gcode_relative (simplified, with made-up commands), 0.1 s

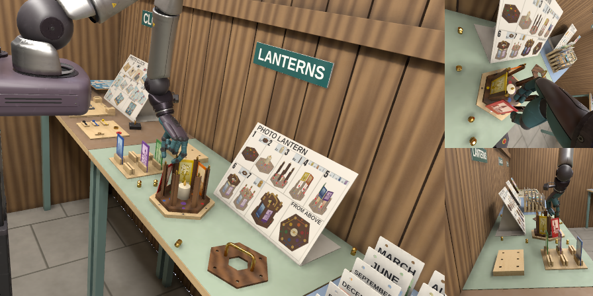R 427 57 147, -22 0 -98, 60 -79 -13, 26, tips 15 26 124, 24 67 126, 6 67 125, -10 40 66, -21 39 60. Base. Camera -32 -948 646, 51 78 -37, 86 -48 16

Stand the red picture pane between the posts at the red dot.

G91 G1 X-0.3 Y-0.9 Z-7.6 A-0.3 B-0.4 C-0.1 S25.7
